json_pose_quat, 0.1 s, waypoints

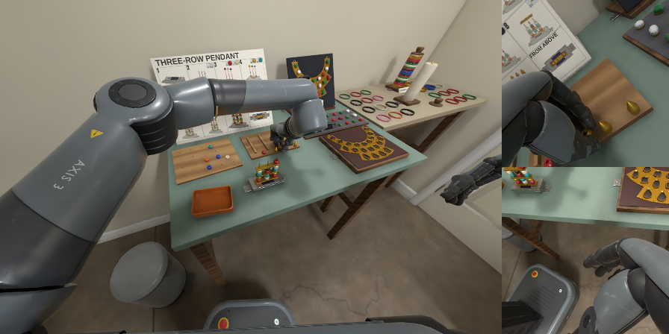R 265 -434 1015, -60 47 -65, 79 25 -56, 96, tips 17 -13 122, 29 106 123, 6 107 125, -18 107 121. L 612 -134 876, 10 4 -99, -94 -31 -11, 7, tips 17 -35 124, 25 -58 124, 6 -60 125, -13 -42 57. Base. Head -2 46. Camera 131 -3 1268, 69 -3 -72, -4 -100 0
{"right": {"position": [0.265, -0.434, 1.015], "rotation": [0.418, -0.612, -0.671, 0.034], "gripper": 0.096, "thumb": [0.017, -0.013, 0.122], "index": [0.029, 0.106, 0.123], "middle": [0.006, 0.107, 0.125], "ring": [-0.018, 0.107, 0.121]}, "left": {"position": [0.612, -0.134, 0.876], "rotation": [0.045, -0.810, 0.584, -0.032], "gripper": 0.007, "thumb": [0.017, -0.035, 0.124], "index": [0.025, -0.058, 0.124], "middle": [0.006, -0.060, 0.125], "ring": [-0.013, -0.042, 0.057]}, "base": [0.000, 0.000, 0.000], "head": [-0.036, 0.804]}

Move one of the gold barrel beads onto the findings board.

{"right": {"position": [0.264, -0.435, 1.014], "rotation": [0.416, -0.612, -0.672, 0.036]}, "left": {"position": [0.612, -0.134, 0.872], "rotation": [0.041, -0.807, 0.588, -0.032], "gripper": 0.009, "thumb": [0.017, -0.034, 0.124], "index": [0.025, -0.059, 0.124], "middle": [0.006, -0.062, 0.125], "ring": [-0.013, -0.041, 0.057]}, "base": [0.000, 0.000, -0.001], "head": [-0.032, 0.810]}
